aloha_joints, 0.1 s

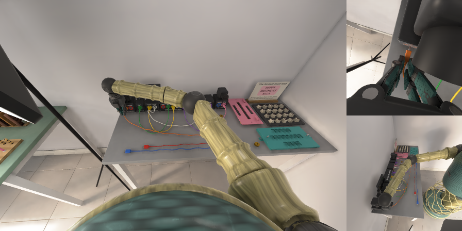R joints 83 -6 94 68 -106 -90 74, 774 325 61, 13 0 -99, 1 -100 0, 11. Torso joints 593. Base. Camera 132 -4 644, 71 -3 -71, -5 -100 0
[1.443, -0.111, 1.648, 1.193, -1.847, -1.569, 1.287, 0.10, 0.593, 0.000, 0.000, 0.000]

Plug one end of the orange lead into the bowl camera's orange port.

[1.441, -0.115, 1.652, 1.177, -1.853, -1.567, 1.274, 0.00, 0.594, 0.000, 0.000, 0.000]
